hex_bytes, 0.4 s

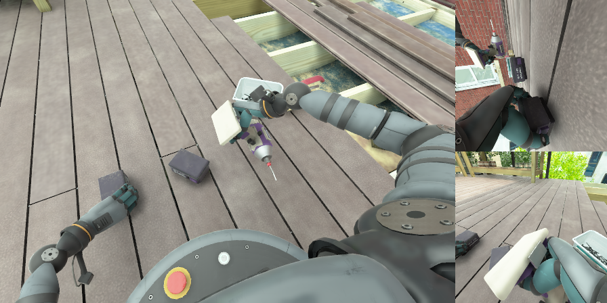R 7 480 390, -46 83 -32, -50 6 86, 20, tips 22 18 125, 21 58 123, 5 48 111, -12 53 114, -32 59 112. L -335 615 228, -32 60 73, -91 1 -41, 78, tips 22 -1 124, 21 -93 125, 4 -94 125, -13 -94 122, -28 -89 109. Head -25 56. Camera 652, 0 83 56, 100 0 0

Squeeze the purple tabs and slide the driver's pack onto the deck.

800800800800800800F1B8008008008008008008008008008008008008008008008018067F18008008000007AA8528028017B08048007B78007FF7AC80280177E7C2800800
